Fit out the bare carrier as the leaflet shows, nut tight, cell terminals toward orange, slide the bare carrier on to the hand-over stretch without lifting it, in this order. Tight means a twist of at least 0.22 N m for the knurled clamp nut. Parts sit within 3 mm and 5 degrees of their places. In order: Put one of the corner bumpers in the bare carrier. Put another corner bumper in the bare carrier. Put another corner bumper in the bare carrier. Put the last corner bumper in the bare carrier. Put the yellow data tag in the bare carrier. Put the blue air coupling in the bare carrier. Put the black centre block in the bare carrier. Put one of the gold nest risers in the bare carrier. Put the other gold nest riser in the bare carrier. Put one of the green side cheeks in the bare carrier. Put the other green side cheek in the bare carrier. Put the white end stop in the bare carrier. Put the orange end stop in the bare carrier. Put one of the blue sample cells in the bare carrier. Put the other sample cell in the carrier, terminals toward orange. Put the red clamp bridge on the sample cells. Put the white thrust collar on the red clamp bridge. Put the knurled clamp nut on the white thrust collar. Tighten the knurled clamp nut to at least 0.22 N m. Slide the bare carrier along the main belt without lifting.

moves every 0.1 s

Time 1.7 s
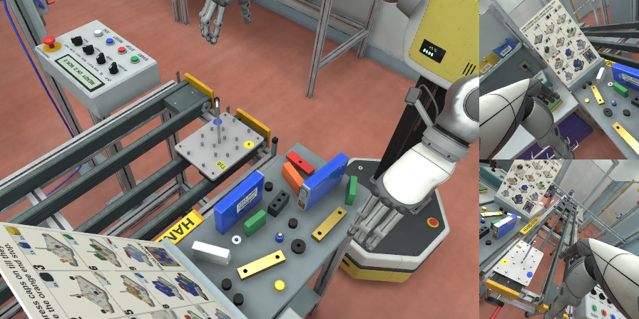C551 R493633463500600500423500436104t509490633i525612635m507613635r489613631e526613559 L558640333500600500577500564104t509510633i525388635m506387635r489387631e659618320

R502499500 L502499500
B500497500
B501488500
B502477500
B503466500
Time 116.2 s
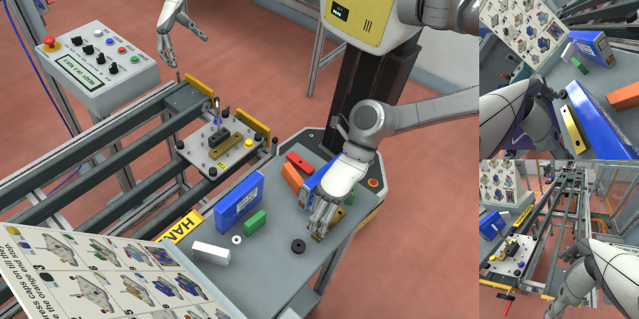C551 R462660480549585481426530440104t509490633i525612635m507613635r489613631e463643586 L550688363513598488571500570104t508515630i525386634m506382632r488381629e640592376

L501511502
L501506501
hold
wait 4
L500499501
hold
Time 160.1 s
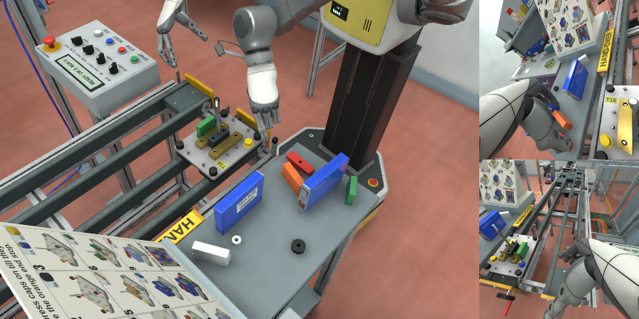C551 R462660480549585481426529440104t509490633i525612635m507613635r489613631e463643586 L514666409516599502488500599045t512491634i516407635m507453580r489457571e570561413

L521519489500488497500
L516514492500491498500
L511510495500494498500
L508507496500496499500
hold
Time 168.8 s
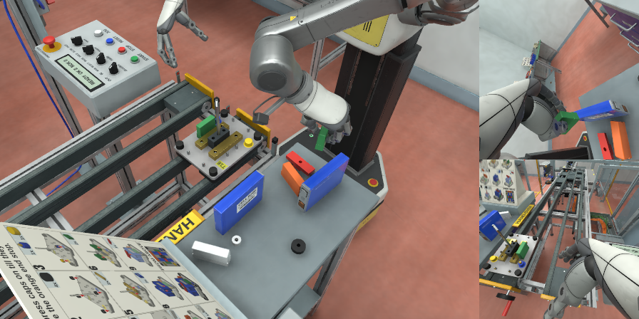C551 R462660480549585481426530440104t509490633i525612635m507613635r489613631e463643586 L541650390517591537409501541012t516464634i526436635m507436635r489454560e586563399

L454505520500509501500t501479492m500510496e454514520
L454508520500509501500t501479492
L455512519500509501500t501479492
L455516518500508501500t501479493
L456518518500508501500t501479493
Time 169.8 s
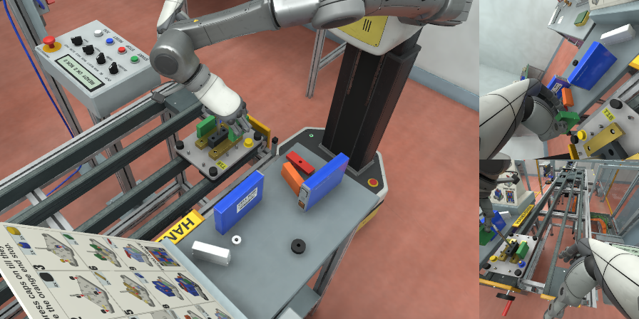C551 R462660480549585481426529440104t509490633i525612635m507613635r489613631e463643586 L494667410529591531426501567012t516464634i526436635m508435635r489454560e544593425

L488528505t501479493e486533515
L498524501499501502500t501479493e492522506
L502518499t501479492
L503511499t501479492
L502505500t501479492
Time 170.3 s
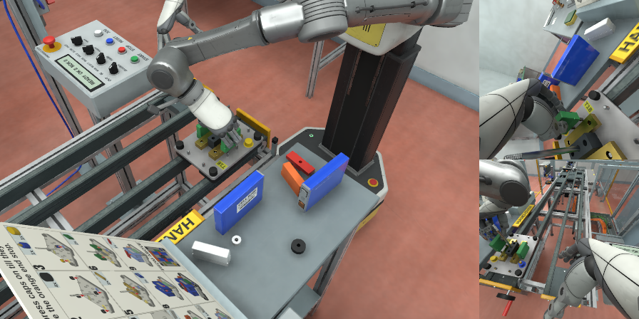C551 R462660480549585481426529440104t509490633i525612635m507613635r489613631e463643586 L490679411528591529428500569012t516464634i526436635m508435635r489454560e540602428

Lt501479492
L502499500t501479492
Lt501479492
Lt501479492
Lt501479492
L503499500t500479492
Lt500479493
Lt500479493
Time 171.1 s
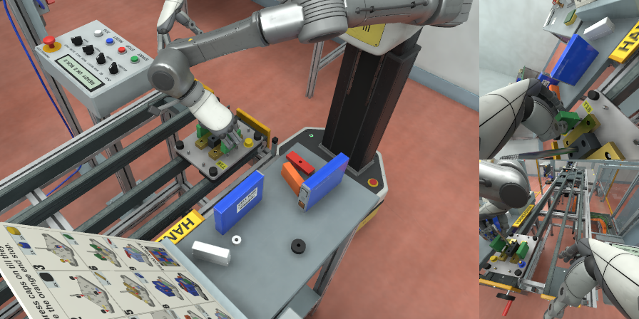C551 R462660480549585481426529440104t509490633i525612635m507613635r489613631e463643586 L490679411528591529428500569012t516464633i526436635m508435635r489454560e540602428

Lt500479492
Lt501479492i498511496
Lt501479492
L503499501t500479492
L505501501t500479492
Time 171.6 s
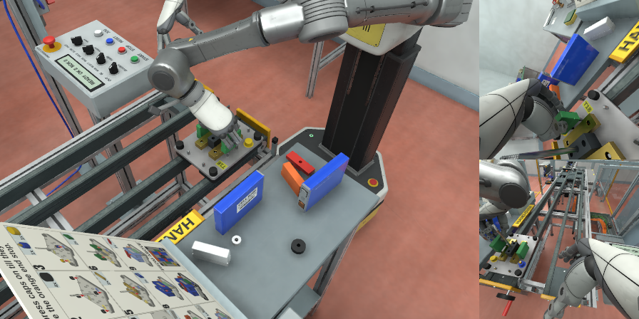C551 R462660480549585481426529440104t509490633i525612635m507613635r489613631e463643586 L490679411528591529428500569012t516464633i526436635m508435635r489454560e541602428

L505502500t500479492
L503504500t500479492
L502504500t500479492
L502505501t500479492
L502505500t500479492
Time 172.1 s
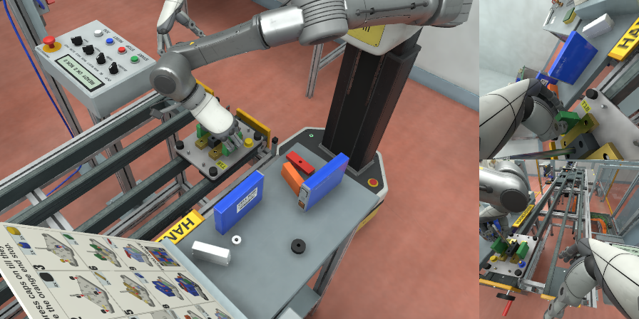C551 R462660480549585481426529440104t509490633i525612635m507613635r489613631e463643586 L491682411528591529428500569012t516464633i526436635m508435635r489454560e541603427

L503505500t500479492
L503504500t500479492
L502504500t500479492
L502504500t500479492
L502503500t500479492
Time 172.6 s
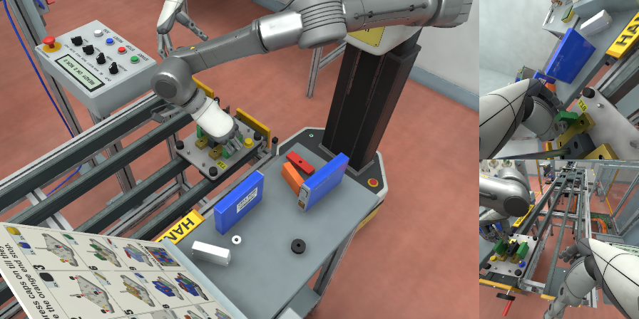C551 R462660480549585481426529440104t509490633i525612635m507613635r489613631e463643586 L491685411528591529428500569012t516464633i526436635m508435635r489454560e540605427

L502501500t500479492
Lt500479492
Lt500479493
Lt500479493
Lt500489497i499506498m499505498
L502499501t500499500i500499500m500500501
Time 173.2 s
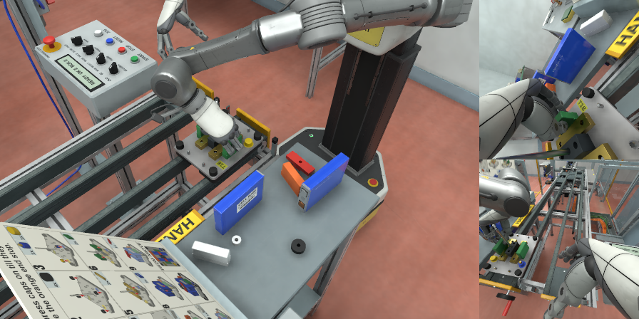C551 R462660480549585481426529440104t509490633i525612635m507613635r489613631e463643586 L491685411528591529428500569013t516465634i526436635m507436635r489454560e540605427

L502498501t500500499m500499500
Lt500500499i500499500
Lt500500499m500499499
Lt500501500i500499500m500499500
L502494500t499504500i500496500m500496500
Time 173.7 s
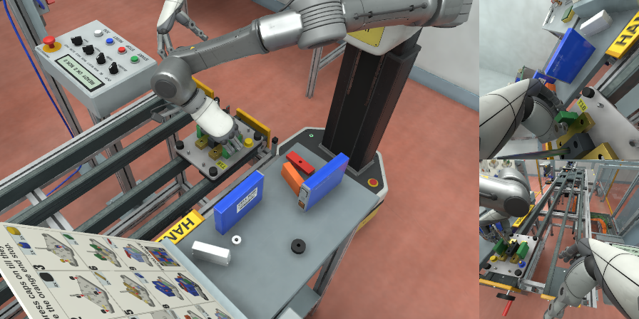C551 R462660480549585481426529440104t509490633i525612635m507613635r489613631e463643586 L491685411528591529428500569017t516467633i526434635m507433635r489454560e540605427

L502487499i500496500
L502479494499503501500i500495500m500496500r500501502
L502472485498507502500t499505501i500494500m500494500r500501506
L501469475498511503500t499503501r500502508
L501468466497515504500r500502507e510478492
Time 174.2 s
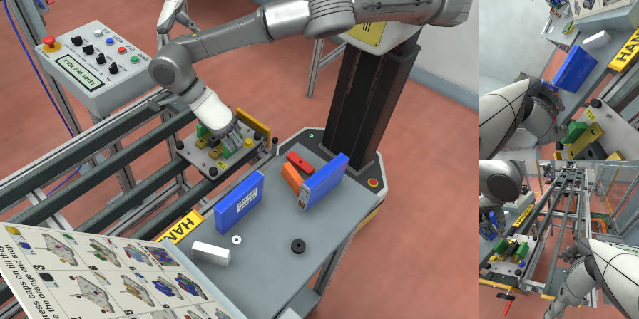C551 R462660480549585481426529440104t509490633i525612635m507613635r489613631e463643586 L490673405528593525435500576031t515473634i526426635m507426635r489455566e543597424

L501472462496517505500m499499500r500501505e512477490
L500477462496517506500
L500485462496518507500r500500502
L501492461497518507500
L501496461497517507500
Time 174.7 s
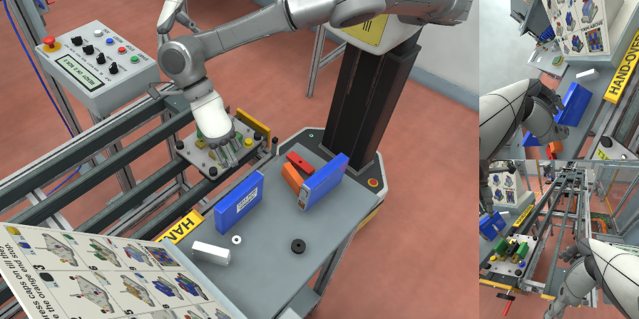C551 R462660480549585481426529440104t509490633i525612635m507613635r489613631e463643586 L489663384524597510462500593032t515474634i526425635m506425635r489457571e552585415

L501499461497517507500
L501500461498518507500e518497480
L501501460499518508500e520498479
L501503460499518508500
L501507460499518508500
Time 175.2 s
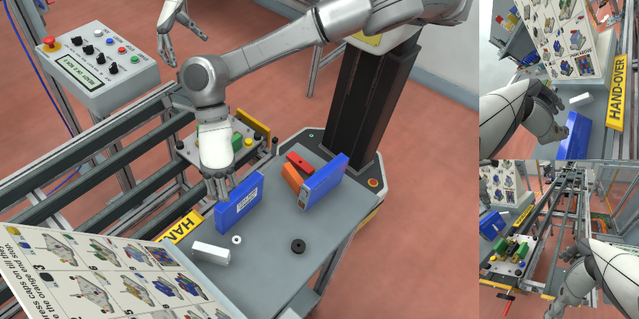C551 R462660480549585481426529440104t509490633i525612635m507613635r489613631e463643586 L488664362514599501494500600032t515474634i526425635m506425635r489457571e564582404

L501512460500517508500
L501517459501517508500
L501523462501516508500
L502529469500513507500e510525483
L502531480500509505500e504525489
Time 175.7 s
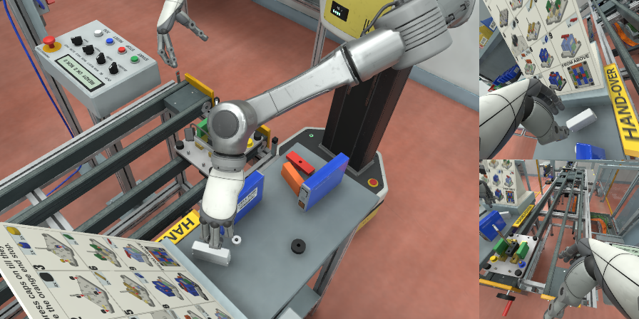C551 R462660480549585481426529440104t509490633i525612635m507613635r489613631e463643586 L487674342503600500524499597032t515474634i526425635m506425635r489457571e573591392

L501528491500505503500e498523494
L501523498e495519498
L501516501
L502510501
hold
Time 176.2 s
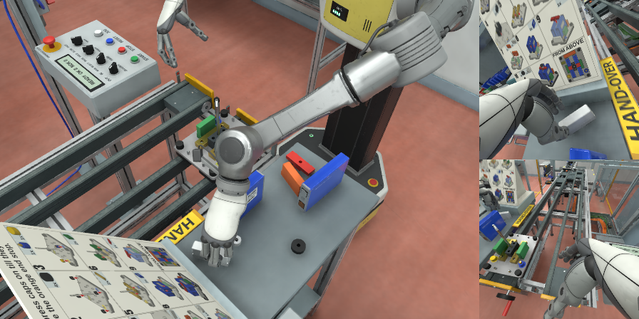C551 R462660480549585481426529440104t509490633i525612635m507613635r489613631e463643586 L486685340501600500528500596032t515474634i526425635m506425635r489457571e573598390

hold
hold
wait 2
L501499501
hold
L501499500
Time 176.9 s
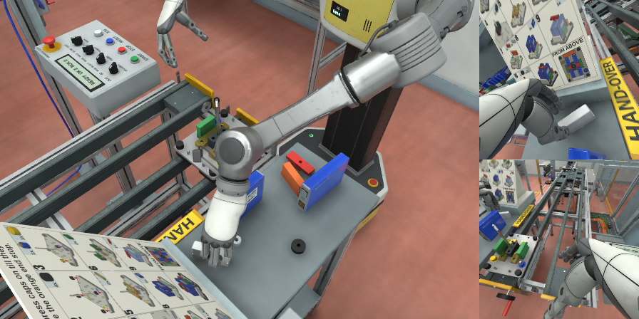C551 R462660480549585481426529440104t509490633i525612635m507613635r489613631e463643586 L486685340500600500528500596032t515474634i526425635m506425635r489457571e573598390

L501499500
hold
L502500500
L501506500
L500511500500499501500
L501514501
